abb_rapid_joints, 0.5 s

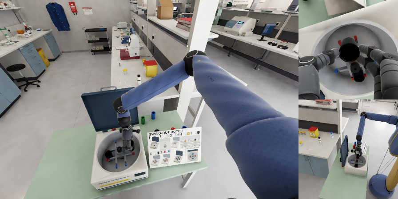R joints 91 14 -119 107 -63 -7 19, 614 31 220, -1 -2 -100, -95 30 0, 42, tips 0 -32 176, 15 34 178, -15 31 178. Torso joints 908. Base. Head -11 40. Camera 142 -20 1013, 75 -15 -65, -19 -98 0
MoveAbsJ [90.7,13.7,-119.0,107.5,-63.2,-7.4,19.5], vmax, fine, tool0;
g_MoveTo 42.3;
Set_thumb [0.0,-32.3,176.2];
Set_index [15.2,33.8,177.7];
Set_middle [-15.2,31.3,178.0];
Set_torso [908.3];
Set_base [0.0,0.0,0.0];
Set_head [-11.0,40.0];

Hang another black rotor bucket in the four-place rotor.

MoveAbsJ [87.8,12.7,-120.7,104.3,-61.1,-9.1,17.0], vmax, fine, tool0;
g_MoveTo 27.6;
Set_thumb [0.0,-18.2,172.0];
Set_index [15.2,22.0,174.7];
Set_middle [-15.2,20.0,175.1];
Set_torso [915.1];
Set_base [0.1,-0.2,0.0];
Set_head [-10.9,40.0];
